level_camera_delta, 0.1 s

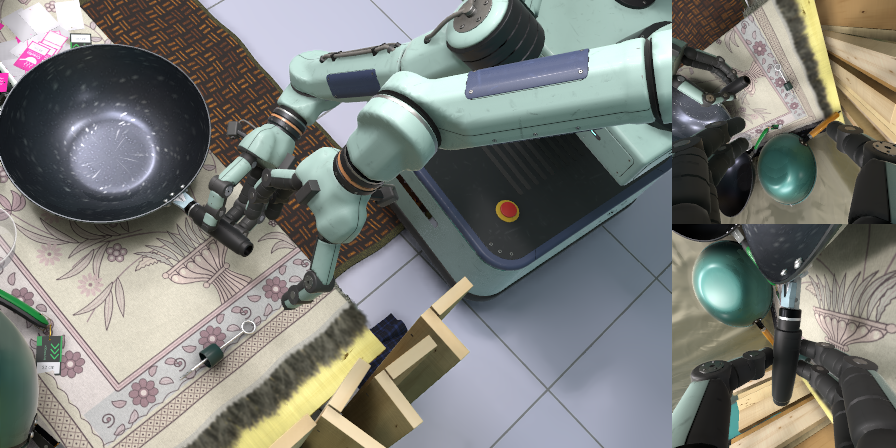R -8 1152 517, -51 33 -80, 42 90 11, 24, tips 0 -22 176, 15 25 177, -15 24 178. L 72 936 390, -39 90 -17, 30 -4 -95, 105, tips 0 68 177, 15 -60 178, -15 -60 178. Camera 1263, 14 90 41, 99 -15 0

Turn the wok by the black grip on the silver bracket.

R518500530500484501485t500526488i500478492m500477491 L500517500501500497483t500491500i500512500m500512500
